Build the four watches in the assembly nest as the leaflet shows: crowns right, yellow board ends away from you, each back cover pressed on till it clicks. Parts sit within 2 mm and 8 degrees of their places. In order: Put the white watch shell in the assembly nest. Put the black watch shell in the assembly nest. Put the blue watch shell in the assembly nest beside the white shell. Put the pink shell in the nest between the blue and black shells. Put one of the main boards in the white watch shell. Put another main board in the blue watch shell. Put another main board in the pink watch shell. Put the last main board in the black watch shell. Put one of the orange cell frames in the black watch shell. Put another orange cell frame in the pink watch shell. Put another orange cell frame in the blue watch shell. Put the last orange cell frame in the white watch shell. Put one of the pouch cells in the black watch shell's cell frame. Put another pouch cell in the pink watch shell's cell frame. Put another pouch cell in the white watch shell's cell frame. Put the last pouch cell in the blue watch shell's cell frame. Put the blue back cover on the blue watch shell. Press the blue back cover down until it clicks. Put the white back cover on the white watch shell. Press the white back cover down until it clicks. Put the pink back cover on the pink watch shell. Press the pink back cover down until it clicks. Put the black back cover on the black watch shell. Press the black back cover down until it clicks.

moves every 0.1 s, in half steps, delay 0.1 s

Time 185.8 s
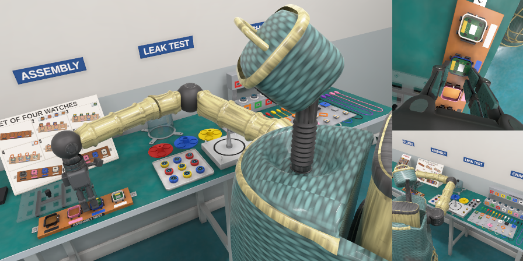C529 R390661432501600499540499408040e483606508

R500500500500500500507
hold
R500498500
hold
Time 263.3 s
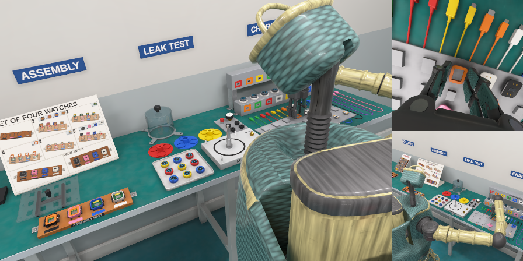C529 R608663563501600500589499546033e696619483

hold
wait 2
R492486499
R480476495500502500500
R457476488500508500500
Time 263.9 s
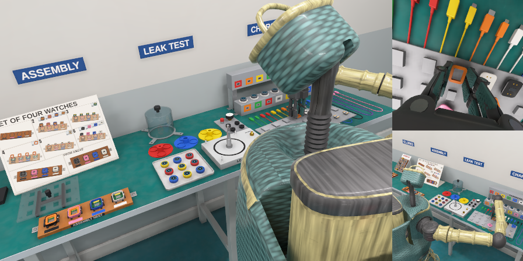C529 R606661563500600500589499545033e695618484

R434482477500512500500
R406482469500516500500e455494537
R387480465498520499500e439494547
R375482462498522499500e429488551
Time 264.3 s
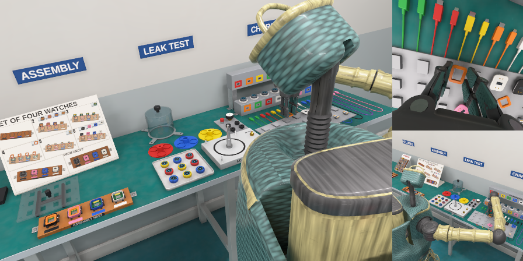C529 R591657558501600500593499536033e686616492

R371482460500524500500e425484550
R369480459499524502500e419484549
R369480459499524502500e413480547
R369488459499524502500e407486546
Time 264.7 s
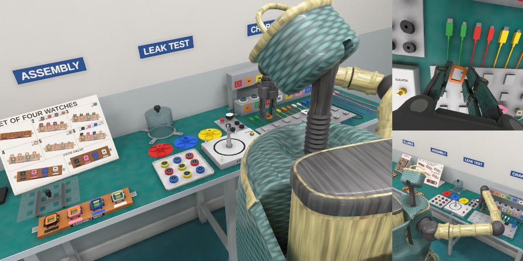C529 R563653550501600500598499519033e668612503

R367494458500524500500e402488544
R367496458500524500500e399490540
R369496459501524503500e399488534
R374496459501524503500e397486529
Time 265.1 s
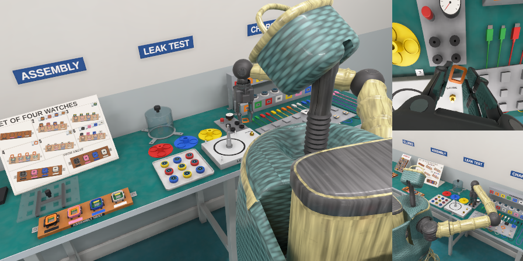C529 R534652541502600499600498501033e645609512

R381498462500522500500e397490524
R397500467500518500500e411494517
R416500473501514503500e427494511
R445500482501510503500e451498507
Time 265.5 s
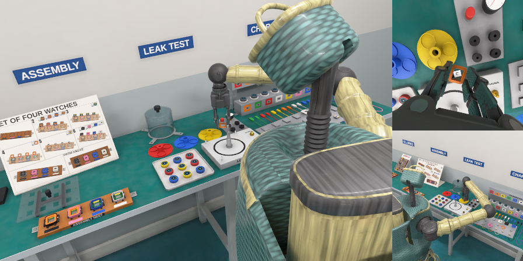C529 R510652534502600499599498485033e625607516

R469500491499506502500
R486500496
R496500498500502500500
hold
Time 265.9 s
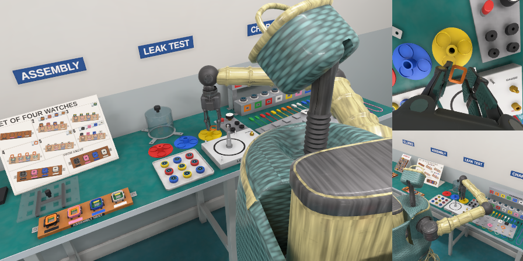C529 R504652532501600499598499481033e621607516

hold
hold
R502498501
R504498502
hold
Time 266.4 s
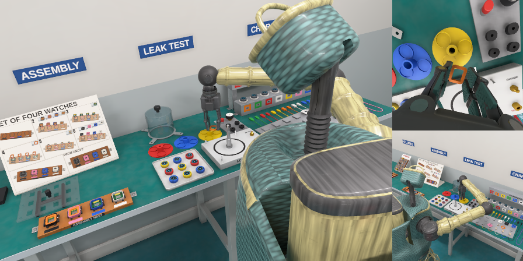C529 R504652532501600499598499481033e621607516

hold
hold
B500500502
B500500510
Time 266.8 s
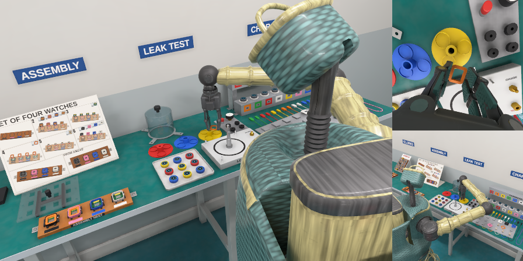C529 R504652532501600499598499481033e621607516

B500500522
R496500500 B500500533
R494500499 B500500544
B500500553
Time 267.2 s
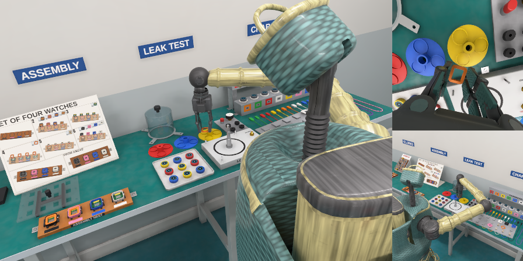C529 R488652526501600499600499490033e606607522

B500500562
R499500497 B500500569
B500500574
R498498499502498501500 B500500577
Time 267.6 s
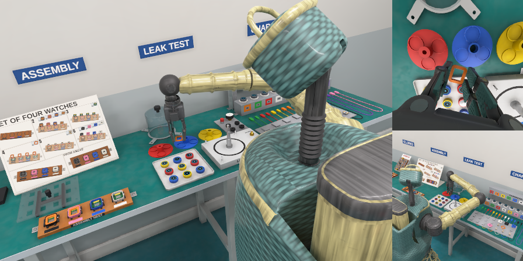C529 R456652509501600500599499511033e573607529

R498498499 B500500578
R499500497500500500500 B500500578
B500500576
B500500572
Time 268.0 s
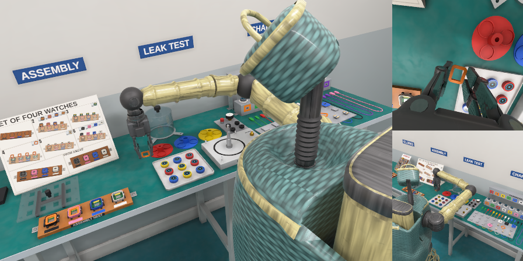C529 R421652478501600500593499537033e533607528

B500500566
R502498501 B500500559
B500500552
B500500542
